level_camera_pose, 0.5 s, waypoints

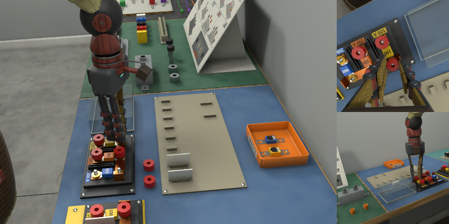R -139 523 680, 0 100 0, 29 0 96, 24. Camera 583, -2 57 82, 100 4 0
R465631420500600500529500596024

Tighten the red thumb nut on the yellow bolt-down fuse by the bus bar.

R465631420500600500549500587019
